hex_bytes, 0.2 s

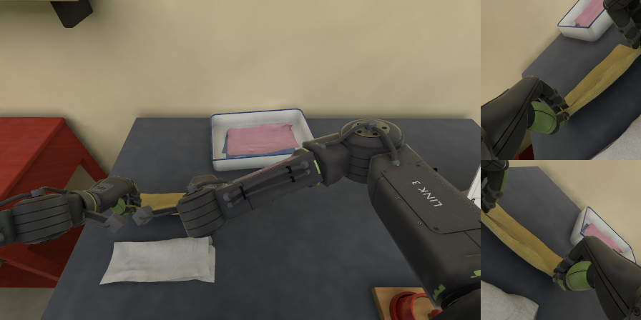R -92 509 273, -1 100 5, -15 -5 99, 0, tips 13 37 126, 17 49 125, 5 48 126, -13 47 122, -28 49 109. L -273 510 271, 2 100 9, -19 9 -98, 0, tips 16 -40 123, 22 -54 125, 4 -55 125, -13 -48 122, -28 -50 109. Base. Head 0 50. Camera 570, 0 77 64, 100 0 0

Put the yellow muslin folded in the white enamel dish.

800800800800800800FFF8008008008008008008008008008008008008008008007FC7FF7F9800800800FF5800800800800800800800800800800800800800800800800800800800800
